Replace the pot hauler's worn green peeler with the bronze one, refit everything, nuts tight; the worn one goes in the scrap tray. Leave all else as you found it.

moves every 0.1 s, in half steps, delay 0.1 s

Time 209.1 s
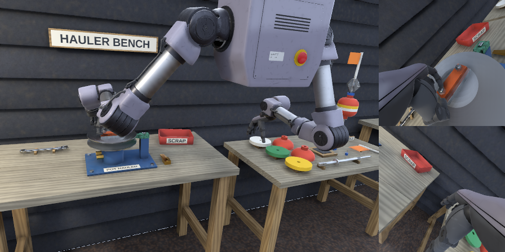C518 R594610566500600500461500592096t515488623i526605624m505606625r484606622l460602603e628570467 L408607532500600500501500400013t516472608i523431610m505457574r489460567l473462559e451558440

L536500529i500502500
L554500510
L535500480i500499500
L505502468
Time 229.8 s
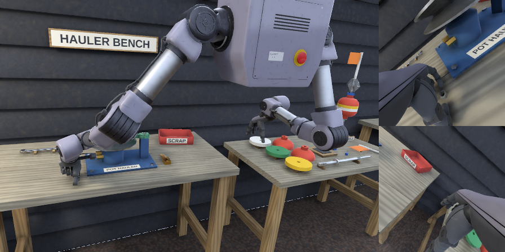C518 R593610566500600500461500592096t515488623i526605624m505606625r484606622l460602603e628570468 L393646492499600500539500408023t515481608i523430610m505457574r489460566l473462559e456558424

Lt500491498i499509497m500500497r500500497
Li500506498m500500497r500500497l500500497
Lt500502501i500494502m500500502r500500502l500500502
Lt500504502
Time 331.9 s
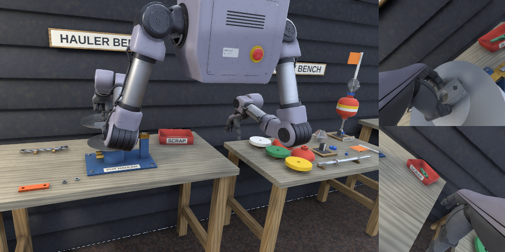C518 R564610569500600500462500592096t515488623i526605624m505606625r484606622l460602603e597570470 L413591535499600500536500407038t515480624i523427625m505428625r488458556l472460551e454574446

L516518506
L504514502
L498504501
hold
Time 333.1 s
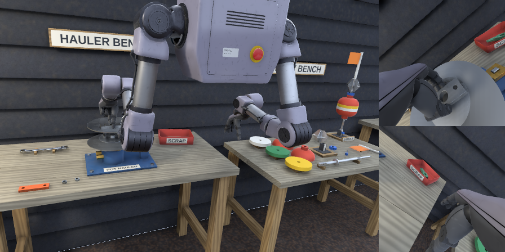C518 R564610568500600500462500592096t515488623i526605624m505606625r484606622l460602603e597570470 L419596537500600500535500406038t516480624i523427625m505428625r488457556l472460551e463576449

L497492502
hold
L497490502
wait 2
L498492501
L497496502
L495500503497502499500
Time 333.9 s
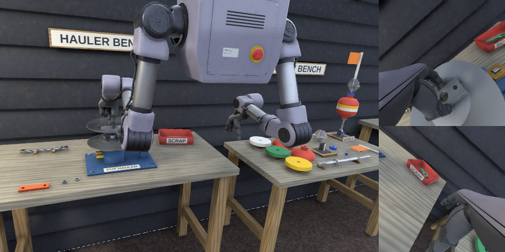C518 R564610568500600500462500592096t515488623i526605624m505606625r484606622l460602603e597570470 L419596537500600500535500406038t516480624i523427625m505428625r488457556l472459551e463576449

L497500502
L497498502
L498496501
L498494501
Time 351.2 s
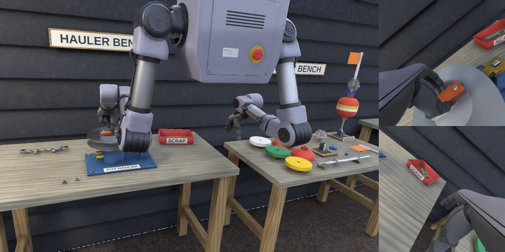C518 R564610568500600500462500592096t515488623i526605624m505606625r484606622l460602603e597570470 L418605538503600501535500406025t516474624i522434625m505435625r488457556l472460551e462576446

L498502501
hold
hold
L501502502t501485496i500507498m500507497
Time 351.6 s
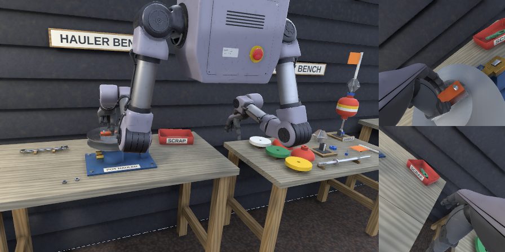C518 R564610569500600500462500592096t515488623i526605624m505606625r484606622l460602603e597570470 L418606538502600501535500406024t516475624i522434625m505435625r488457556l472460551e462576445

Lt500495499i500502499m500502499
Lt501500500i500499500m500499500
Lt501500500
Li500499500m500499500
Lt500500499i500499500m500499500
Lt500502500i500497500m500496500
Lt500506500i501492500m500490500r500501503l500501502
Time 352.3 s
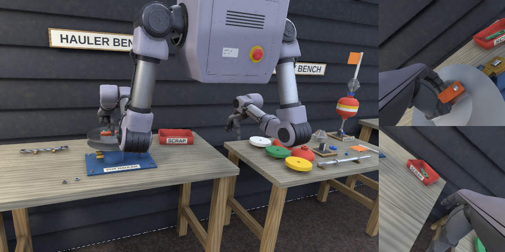C518 R564610569500600500462500592096t515488623i526605624m505606625r484606622l460602603e597570470 L418606538502600501535500406029t516477624i522433625m505434625r488457556l472460551e462576446

Lt499509500i501491500m500486500r500501505l500501504
Lt499505500m500491500r500501505l500501504
Lt500501500m500498500r500501505l500501505
Lr500501504
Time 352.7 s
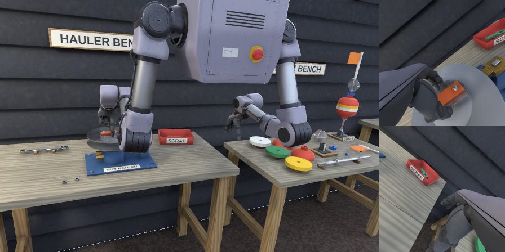C518 R564610569500600500462500592096t515488623i526605624m505606625r484606622l460602603e597570470 L418606538503600501535500406047t515485624i523424625m505421625r488458561l473461555e462576446

Lt500499500r500501504l500501503
hold
hold
L499488498
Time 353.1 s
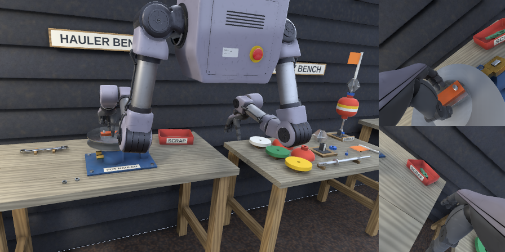C518 R564610569500600500462500592096t515488623i526605624m505606625r484606622l460602603e597570470 L418606538503600501535500406046t515484624i523423625m505422625r489460566l473462559e462576446

L499476498
L500462500
L501454502
L500454500
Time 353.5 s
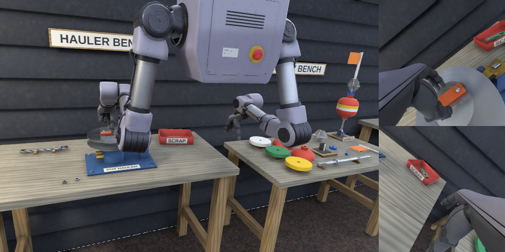C518 R564610569500600500462500592096t515488623i526605624m505606625r484606622l460602603e597570470 L418603538502600501535500406046t515484624i523423625m505422625r489460566l473462559e461576446

L500458500
L500474500
hold
hold
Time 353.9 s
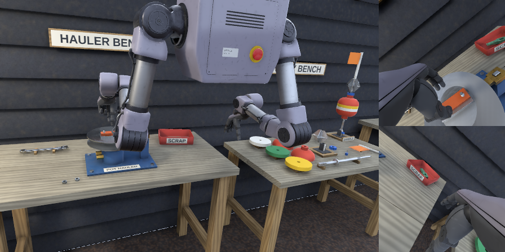C518 R564610569500600500462500592096t515488623i526605624m505606625r484606622l460602603e597570470 L418593538502600501535500406046t515484624i523423625m505422625r489460566l473462559e459576448

hold
Lt500501500i500498500m500501500
Lt500507501i501492501m500510497
Lt500517501i502482501m500527479
Lt500523500i502478500m500529463
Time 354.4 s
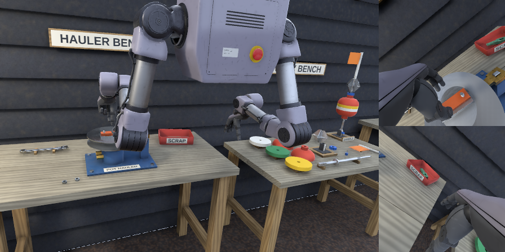C518 R564610569500600500462500592096t515488623i526605624m505606625r484606622l460602603e597570470 L419593538503600501535500406049t515488625i524417626m505430622r489460566l473462559e459576448

Lt500521498i502482498m500519459
Lm500507477
Lm500503491
Lm500501494
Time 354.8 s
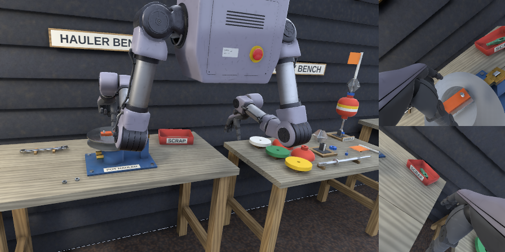C518 R564610569500600500462500592096t515488623i526605624m505606625r484606622l460602603e597570470 L418593538503600501535500406070t515511623i526396625m505456579r489460566l473462559e459576448

hold
B498496500
B492486501
L502500499 B485472502
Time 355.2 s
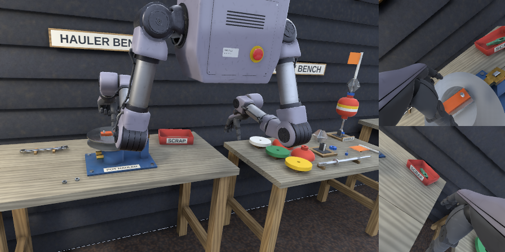C518 R565610569500600500462500592096t515488623i526605624m505606625r484606622l460602603e598570470 L419593538502600501535500406071t515512623i526396625m505457574r489460566l473462559e459576448

B478459503
B474452503
B474452503
B478460503
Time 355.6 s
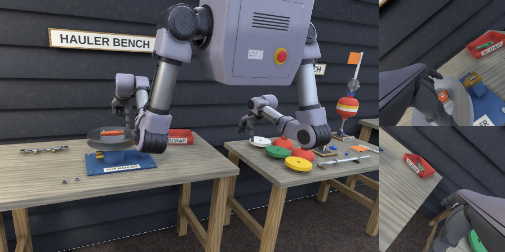C518 R584610567500600500461500592096t515488623i526605624m505606625r484606622l460602603e614570469 L438593535503600501535500406071t515512623i526396625m505457574r489460566l473462559e476576445

B485471502
B493487501
hold
hold
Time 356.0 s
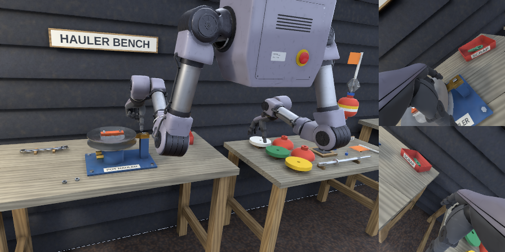C518 R595610566500600500461500592096t515488623i526605624m505606625r484606622l460602603e629570468 L450594533503600501536500407071t515512623i526396625m505457574r489460566l473462559e491576444

hold
hold
hold
hold
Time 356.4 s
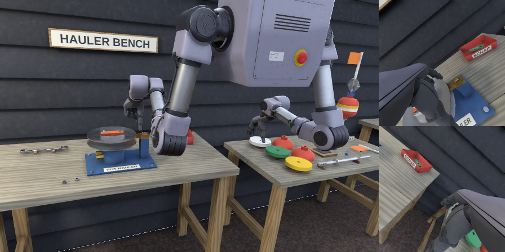C518 R594610566500600500461500592096t515488623i526605624m505606625r484606622l460602603e628570468 L448593533503600501536500407071t515512623i526396625m505457574r489460566l473462559e490576444

L476500482t500494501i500501500
L449500462t500491501i499505501
L421500441500502500500t500489501i499507501
L413500435501502502500t500490500i499507500
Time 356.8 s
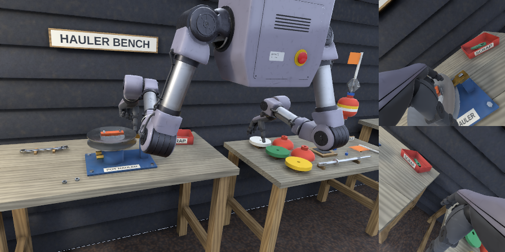C518 R594610566500600500461500592096t515488623i526605624m505606625r484606622l460602603e628570468 L442593528502600501536500407060t515505624i525402627m505457574r489460566l473462559e481573437

L411502432501502502500t500490495i500504499
L411504432500502500500t500489490i500503498
L409508433500502500500t500490486i500504496
L410514434t500490489i499507492
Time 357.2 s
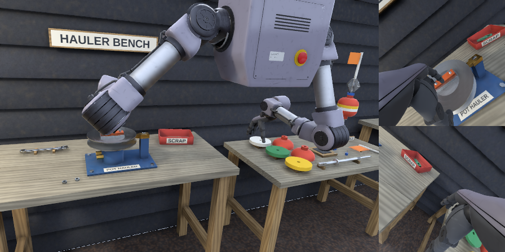C518 R594610566500600500461500592096t515488623i526605624m505606625r484606622l460602603e629570468 L424594514502600501534500406041t515490617i524409626m505457574r489460566l473462559e451547412

L410522434501502502500t500490494i499509489
L412530438501504502500t500490498i499509487
L419542445i499509491
L426554448501502502500t500496500i499509496
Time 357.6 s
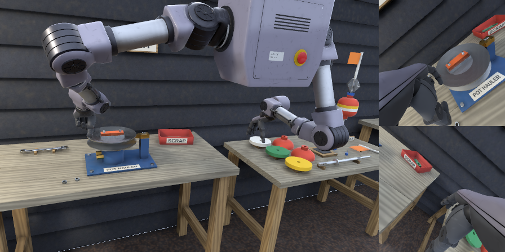C518 R594610566500600500461500592096t515488623i526605624m505606625r484606622l460602603e629570468 L405599501501600501533500405023t515477609i524422612m505457574r489460566l473462559e431511409

L437572450499502503500
L443586456i500505500
L455594467500504500500i500504500
L461598473
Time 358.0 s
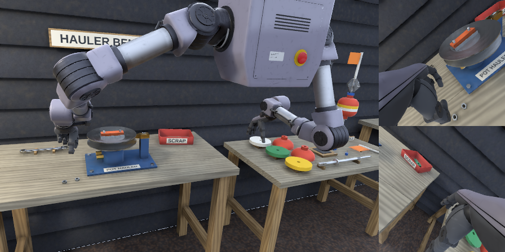C518 R594610566500600500461500592096t515488623i526605624m505606625r484606622l460602603e628570468 L393612492500600501532501405016t515475609i523430610m505457574r489460566l473462559e438525407

L463598476t500501499i500502499
L467598478499502503500t501496498i500506498m500500498r500500498l500500499
L479582485t500499500i500500501m500500501r500501500l500500501
L488562493t500498500i500502500m500499500l500501500
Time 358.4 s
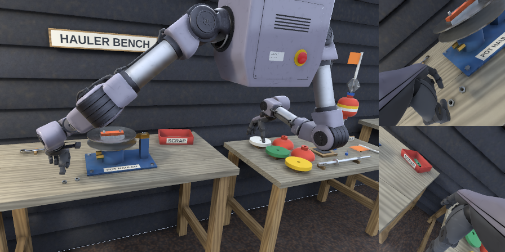C518 R594610566500600500461500592096t515488623i526605624m505606625r484606622l460602603e628570467 L385635486501600502530501405011t516473608i522436608m505457573r489460565l473462559e445545417

L495534496t499502501i500497501m500500501r500500501l500500501
L497514499
hold
hold
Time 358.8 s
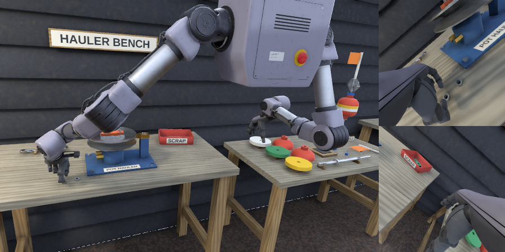C518 R594610566500600500461500592096t515488623i526605624m505606625r484606622l460602603e628570468 L384641486500600501530501405014t515474608i523434610m505457574r489460566l473462560e447550424

hold
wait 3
L497510499
L496520498497498499500
L499526498
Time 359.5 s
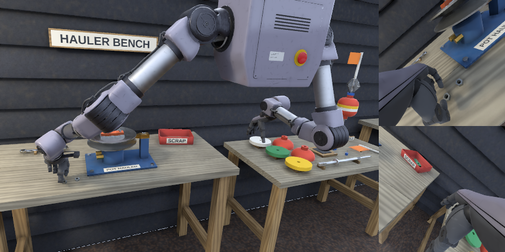C518 R594610566500600500461500592096t515488623i526605624m505606625r484606622l460602603e628570468 L383642485500600501530501405014t515474609i523433610m505457574r489460566l473462560e447551425

L500522500
L502514499
hold
hold
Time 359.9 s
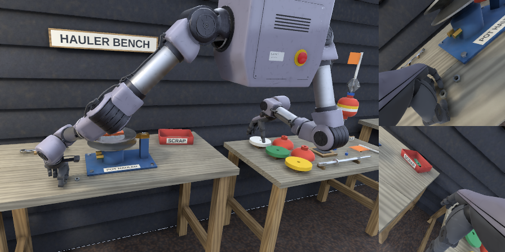C518 R594610566500600500461500592096t515488623i526605624m505606625r484606622l460602603e628570468 L383646485500600500531500405014t515474609i523433610m505457574r489460566l473462560e448553429

L500500500
Lt501498500i500502500
Lt500494500i499505500
Lt500495500
Li500505500
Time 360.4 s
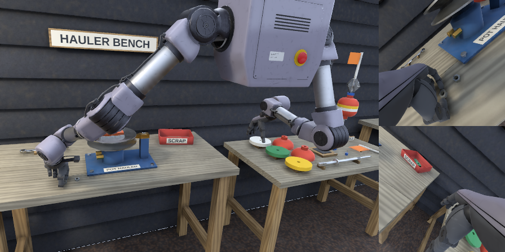C518 R594610566500600500461500592096t515488623i526605624m505606625r484606622l460602603e628570468 L383646485500600500531500405009t515471609i522436610m505457574r489460566l473462560e448553429

Lt500499500i499505500
Lt500499500i499505500
Lt500502499i500501499
Lt501498498i500502498m500500499r500500499l500500499
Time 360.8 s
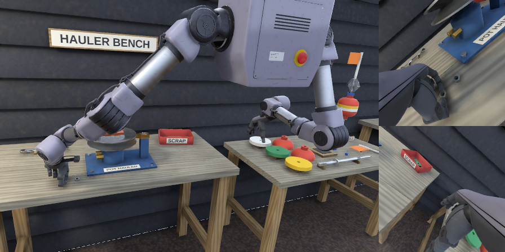C518 R594610566500600500461500592096t515488623i526605624m505606625r484606622l460602603e628570468 L383646485500600500531500405006t515470609i522441610m505457574r489460566l473462560e448553429

Lt501494497i500505497m500500497r500500497l500500497
Lt501492497i499506497
Lm500500497r500500497l500500497
Lt501492498i499508497m500500497r500500497
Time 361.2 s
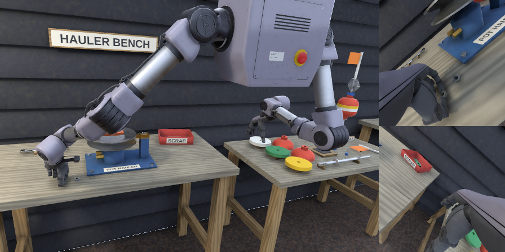C518 R594610566500600500461500592096t515488623i526605624m505606625r484606622l460602603e628570468 L383646485500600500531500405004t515469607i522442609m505457571r489460563l473462557e448553429

Lm500500497r500500497l500500498
Li499508496m500500497r500500497l500500498
Lm500500497r500499497l500499498
hold
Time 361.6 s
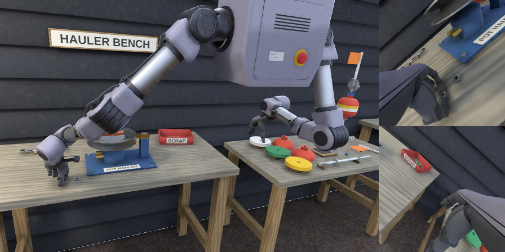C518 R594610566500600500461500592096t515488623i526605624m505606625r484606622l460602603e628570468 L383646485500600500531500405004t515468608i522442610m505457568r489460560l473462555e448553429

L500492500m500500497r500499498l500499498
L500482500
L500464500500498500500
L503446505500496500500i499508495m500499498r500499499l500499499
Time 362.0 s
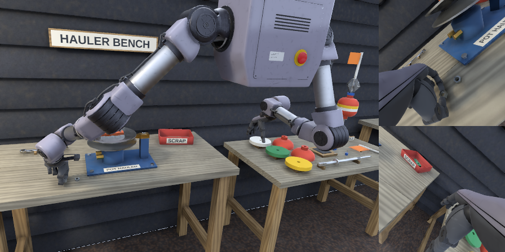C518 R594610566500600500461500592096t515488623i526605624m505606625r484606622l460602603e628570468 L383644485500600500531500405004t515468608i522442610m505457564r488459557l473461552e448552428

L509426513500490500500
L517412522500484500500
L524404530500480500500
L527400535502476499500
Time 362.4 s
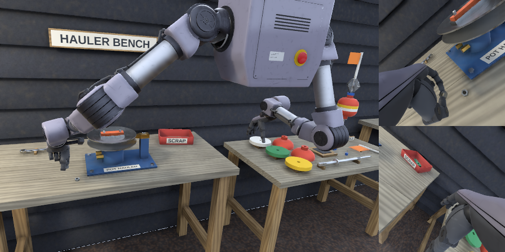C518 R594610566500600500461500592096t515488623i526605624m505606625r484606622l460602603e628570468 L385630488500600499537499407005t515468608i522442610m505456563r488458556l472460551e446545416

L531402540502476499500
L534404545502474499500
L542416554500472500500
L547430562500472500500
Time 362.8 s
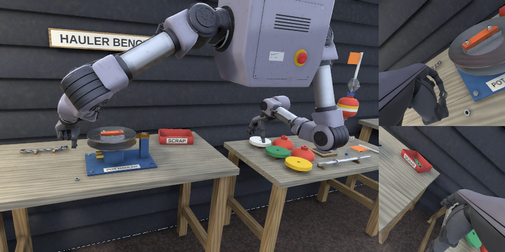C518 R594610566500600500461500592096t515488623i526605624m505606625r484606622l460602603e628570468 L392608497500600499554500416005t515468608i522442610m505456563r488458556l472460551e441532408

L558444575502472499500
L560460578502474499500
L566476584500474500500
L568488587500474500500
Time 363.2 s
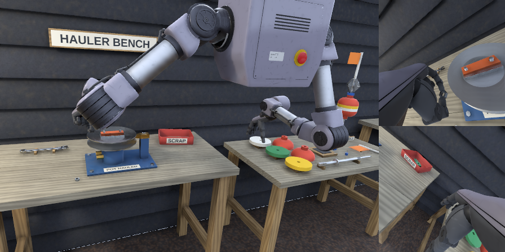C518 R594610566500600500461500592096t515488623i526605624m505606625r484606622l460602603e628570468 L404597512500600500570500428005t515468608i522442610m505456563r488458556l472460551e447545414

L569496589500476500500
L569500589500476500500
L566502584497478499500
L564506580497480499500
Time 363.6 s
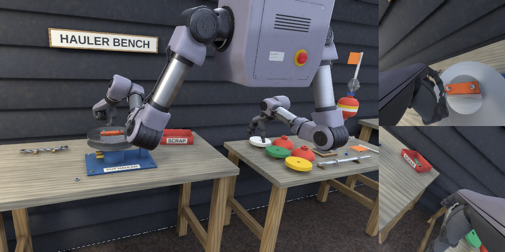C518 R594610566500600500461500592096t515488623i526605624m505606625r484606622l460602603e628570467 L418596530500600501581500442005t515468608i522442610m505456563r488458556l472460551e471570441

L546520556498486501500
L526532533500492500500
L508526509
L501512502
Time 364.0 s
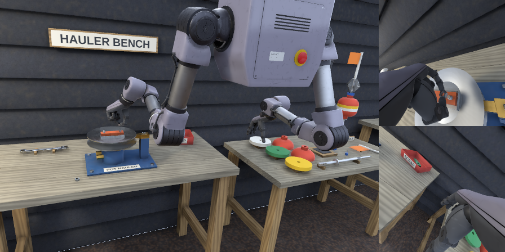C518 R594610566500600500461500592096t515488623i526605624m505606625r484606622l460602603e628570468 L426600540501600500586499449005t515468608i522442610m505456563r488458556l472460551e488574461

hold
hold
hold
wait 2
L498510501
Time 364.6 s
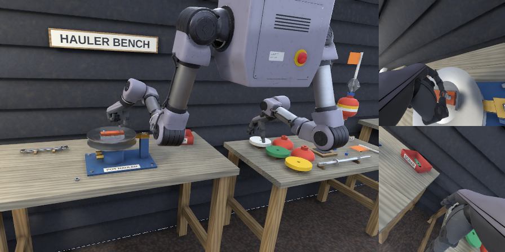C518 R594610566500600500461500592096t515488623i526605624m505606625r484606622l460602603e628570468 L426601540500600500586500449005t515468608i522442610m505456563r488458556l472460551e488575461

L497520502
L497520499501498502500
L500512500
L500510500
